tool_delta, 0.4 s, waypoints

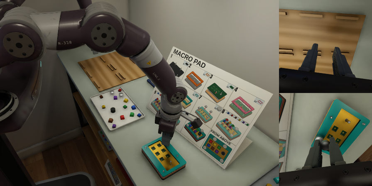R 92 608 492, -2 100 1, -35 0 -94, 21. L -258 563 1086, 0 100 -1, -41 0 91, 36. Base. Camera 683, -1 63 78, 100 1 0

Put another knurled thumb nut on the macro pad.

R547524517500501481496 L500500500 B500500500
